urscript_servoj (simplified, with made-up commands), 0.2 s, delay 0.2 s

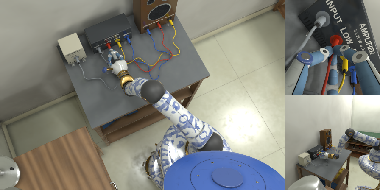R joints -31 60 -4 101 28 -59 54, 700 230 49, 98 7 -21, 17 -86 49, 0, tips 0 -7 147, 8 4 148, -7 4 148. Torso joints 552. Base. Camera -1 332 1570, 27 -11 -96, -36 -93 0
servoj([-0.5467, 1.0427, -0.0699, 1.7667, 0.4853, -1.0365, 0.9456])
rq_move(255)
set_thumb([0.000, -0.007, 0.147])
set_index([0.008, 0.004, 0.148])
set_middle([-0.007, 0.004, 0.148])
set_torso([0.552])
set_base([0.000, 0.000, 0.0000])

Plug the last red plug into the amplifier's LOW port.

servoj([-0.5293, 1.0704, -0.0758, 1.6872, 0.4795, -0.9876, 0.9298])
set_thumb([0.000, 0.004, 0.142])
set_index([-0.004, -0.003, 0.140])
set_middle([0.006, -0.004, 0.140])
set_base([0.000, 0.000, 0.0001])
